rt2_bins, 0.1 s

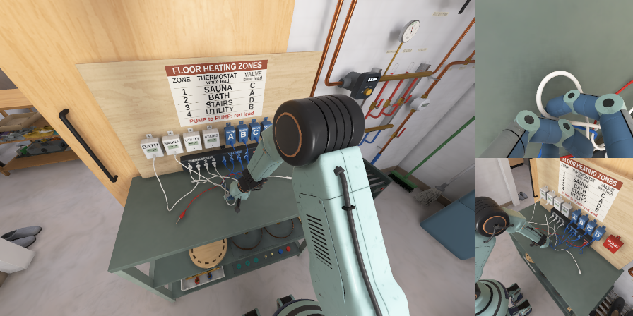R 494 81 25, 35 26 -90, 73 53 44, 10, tips 0 28 102, 5 -2 131, -5 -2 131. Base. Camera 53 186 684, 72 -21 -66, -28 -96 0

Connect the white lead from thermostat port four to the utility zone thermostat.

0 128 128 138 129 128 137 232 128 128 128 127 127 127 128 128 128 128 128 128
